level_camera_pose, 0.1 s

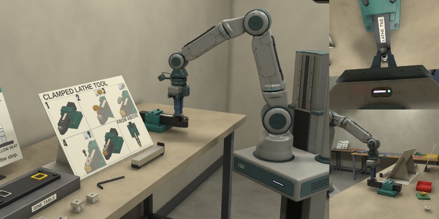R 60 449 1726, 1 100 1, 48 -1 88, 17. Base. Camera 1388, 0 25 97, 100 0 0
R515612681501600501548499588017 B500500500

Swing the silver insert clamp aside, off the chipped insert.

R515612681501600501546499589010
